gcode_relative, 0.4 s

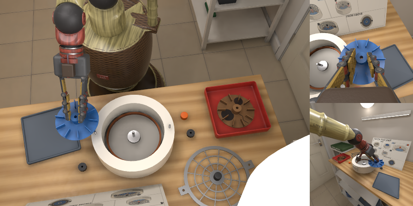R 599 121 171, 64 13 -76, 20 -98 1, 29. Camera 942 459 1025, -45 -12 -88, -25 97 0

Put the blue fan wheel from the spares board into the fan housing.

G91 G1 X-15.7 Y92.6 Z-4.8 A0.3 B0.2 C9.0 S20.3
